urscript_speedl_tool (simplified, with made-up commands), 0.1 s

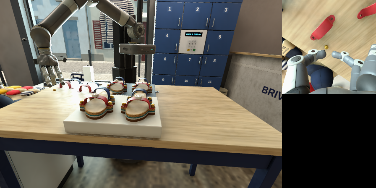R -526 240 755, 9 99 -10, 66 -14 -74, 15, tips 0 -20 158, 30 125 157, 0 18 160, -30 124 158. Base. Camera 284, 1 36 93, 100 -3 0

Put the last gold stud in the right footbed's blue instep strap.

speedl(in_tool([0.005, -0.018, 0.070, 0.00, 0.00, 0.00]), a=5)
rq_move(230)
set_thumb([0.000, 0.000, 0.000])
set_index([0.000, 0.000, 0.000])
set_middle([0.000, 0.000, 0.000])
set_ring([0.000, 0.000, 0.000])
set_base([0.000, 0.000, 0.00])
